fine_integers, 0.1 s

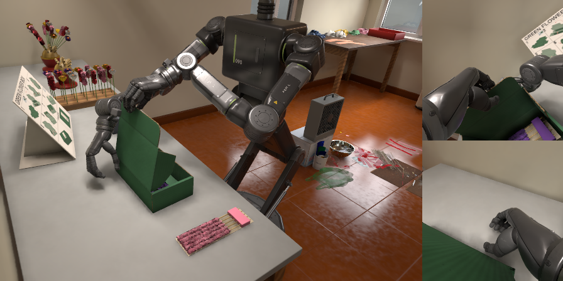R 643 -84 819, -14 50 -85, 99 2 -15, 40, tips 15 19 124, 21 74 126, 4 74 125, -13 75 121, -28 77 109. L 548 -61 1035, 45 -11 -88, -86 21 -47, 11, tips 15 -34 124, 21 -61 125, 4 -60 125, -12 -62 122, -28 -64 110. Base. Camera 983 744 1439, -61 -62 -50, -73 68 6
64311,-8413,81880,-18802,-18451,-3580,3984,1531,1943,12423,2095,7419,12563,418,7434,12538,-1257,7512,12126,-2782,7660,10884,54829,-6126,103544,-17239,21946,-5436,1117,1550,-3437,12410,2115,-6070,12535,382,-6039,12509,-1237,-6197,12152,-2802,-6359,10951,0,0,0

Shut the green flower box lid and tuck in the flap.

64282,-8428,81859,-18804,-18451,-3576,3997,1540,1920,12424,2097,7428,12564,419,7438,12535,-1254,7515,12122,-2779,7675,10883,54817,-6111,103565,-17241,21948,-5436,418,1550,-3737,12410,2115,-5570,12535,383,-5605,12477,-1237,-5715,12152,-2702,-5759,10951,1,-7,-1
